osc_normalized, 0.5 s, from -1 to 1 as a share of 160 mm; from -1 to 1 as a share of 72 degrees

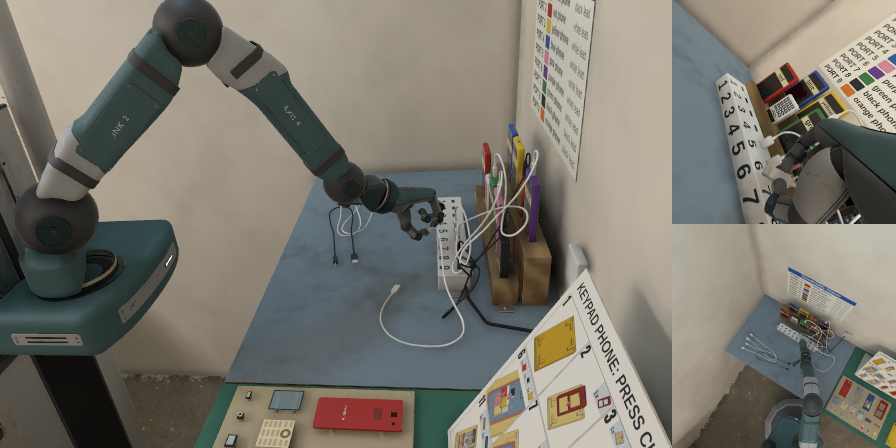R 620 304 71, 39 4 -92, 72 61 33, 4, tips 18 33 107, 19 58 109, 7 45 62. Base. Camera 611 -655 606, -17 87 -46, 99 13 -11

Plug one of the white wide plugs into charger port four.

[0.061, 0.187, 0.053, -0.159, -0.165, 0.164, 1.00, 0.000, 0.000, 0.000, 0.000, 0.000, 0.000, 0.000, 0.000, 0.000, 0.000, 0.000, 0.000]
